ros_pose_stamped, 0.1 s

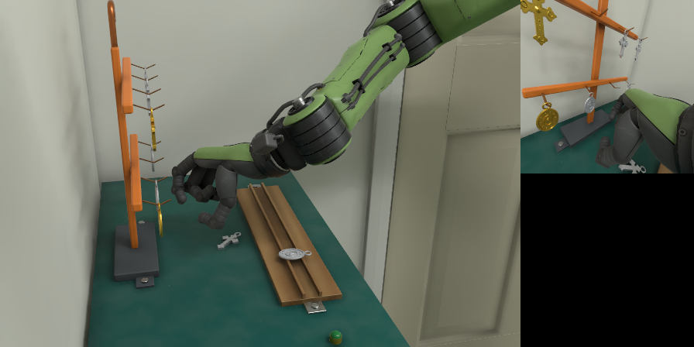R 372 -675 66, 33 -37 -87, -39 -89 24, 21, tips 16 22 107, 17 72 107, 6 43 74, -10 40 66. Camera 980 -296 438, -84 -37 -40, -41 91 0
pose: {position: {x: 0.3715, y: -0.6754, z: 0.0661}, orientation: {x: 0.951, y: -0.170, z: 0.202, w: 0.161}}
gripper: {position: 0.0211}
thumb: {thumb_x: 0.0164, thumb_y: 0.0217, thumb_z: 0.1066}
index: {index_x: 0.0169, index_y: 0.0723, index_z: 0.1074}
middle: {middle_x: 0.0061, middle_y: 0.0433, middle_z: 0.0738}
ring: {ring_x: -0.0098, ring_y: 0.0403, ring_z: 0.0657}

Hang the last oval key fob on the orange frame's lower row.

pose: {position: {x: 0.3676, y: -0.6765, z: 0.0584}, orientation: {x: 0.967, y: -0.098, z: 0.168, w: 0.163}}
gripper: {position: 0.0215}
thumb: {thumb_x: 0.0165, thumb_y: 0.0220, thumb_z: 0.1059}
index: {index_x: 0.0167, index_y: 0.0727, index_z: 0.1075}
middle: {middle_x: 0.0061, middle_y: 0.0433, middle_z: 0.0739}
ring: {ring_x: -0.0099, ring_y: 0.0410, ring_z: 0.0651}
